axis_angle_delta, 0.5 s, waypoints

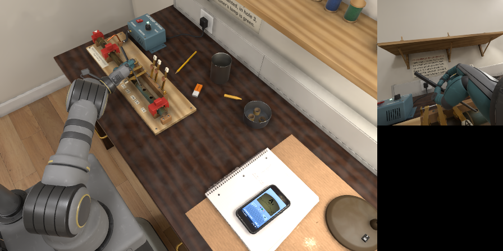R 462 477 109, 74 62 -27, 66 -56 51, 0, tips 16 30 90, 16 45 92, 5 38 52. Base. Camera 157 -303 884, 33 45 -83, 80 -60 0

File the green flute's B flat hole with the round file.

position: 0.0 -0.2 -0.2; rotation: 0.08 0.39 -0.92 0.3; gripper: 0.0; thumb: 0.1 0.7 -0.3; index: 0.0 -0.7 -0.4; middle: 0.0 0.0 0.1
base: 0.0 0.0 0.0
